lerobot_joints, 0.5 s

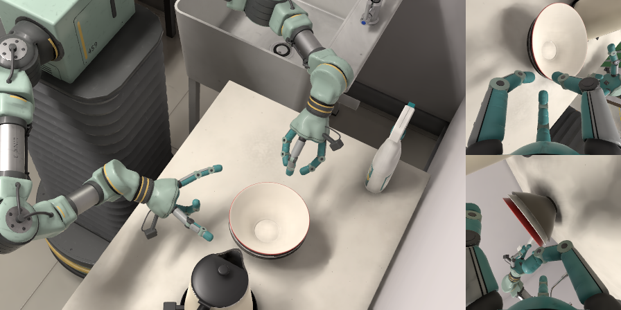R joints 80 58 -122 131 -3 -62 0, 510 -191 953, 83 36 -42, -54 71 -45, 135, tips 0 -102 135, -18 -10 100, -90 52 134. L joints 81 12 -72 52 -105 90 -83, 642 -13 1016, -1 -57 -82, -2 -82 57, 33, tips 0 25 146, 21 -12 146, -21 -12 146. Torso joints 413. Camera 876 -805 2365, -24 47 -85, 87 49 3
{"right_j1.pos": 80.4, "right_j2.pos": 58.2, "right_j3.pos": -121.6, "right_j4.pos": 131.3, "right_j5.pos": -2.6, "right_j6.pos": -61.8, "right_j7.pos": 0.0, "right_grip.pos": 95, "right_thumb_x.pos": 0.0, "right_thumb_y.pos": -101.9, "right_thumb_z.pos": 135.5, "right_index_x.pos": -18.2, "right_index_y.pos": -10.4, "right_index_z.pos": 99.6, "right_middle_x.pos": -90.4, "right_middle_y.pos": 52.0, "right_middle_z.pos": 133.8, "left_j1.pos": 80.9, "left_j2.pos": 12.4, "left_j3.pos": -72.2, "left_j4.pos": 51.9, "left_j5.pos": -105.3, "left_j6.pos": 90.5, "left_j7.pos": -83.0, "left_grip.pos": 23, "left_thumb_x.pos": 0.0, "left_thumb_y.pos": 24.6, "left_thumb_z.pos": 146.5, "left_index_x.pos": 21.2, "left_index_y.pos": -12.4, "left_index_z.pos": 146.1, "left_middle_x.pos": -21.2, "left_middle_y.pos": -12.4, "left_middle_z.pos": 146.1, "t1.pos": 413.5}

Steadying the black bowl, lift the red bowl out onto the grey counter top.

{"right_j1.pos": 75.3, "right_j2.pos": 51.4, "right_j3.pos": -119.4, "right_j4.pos": 119.9, "right_j5.pos": -6.9, "right_j6.pos": -58.1, "right_j7.pos": 3.2, "right_grip.pos": 95, "right_thumb_x.pos": 0.0, "right_thumb_y.pos": -102.6, "right_thumb_z.pos": 135.9, "right_index_x.pos": -18.3, "right_index_y.pos": -10.4, "right_index_z.pos": 99.3, "right_middle_x.pos": -90.4, "right_middle_y.pos": 51.9, "right_middle_z.pos": 133.7, "left_j1.pos": 78.5, "left_j2.pos": 9.2, "left_j3.pos": -72.5, "left_j4.pos": 46.9, "left_j5.pos": -105.3, "left_j6.pos": 87.8, "left_j7.pos": -85.0, "left_grip.pos": 23, "left_thumb_x.pos": 0.0, "left_thumb_y.pos": 24.3, "left_thumb_z.pos": 146.0, "left_index_x.pos": 21.4, "left_index_y.pos": -12.6, "left_index_z.pos": 146.2, "left_middle_x.pos": -21.4, "left_middle_y.pos": -12.6, "left_middle_z.pos": 146.2, "t1.pos": 413.5}
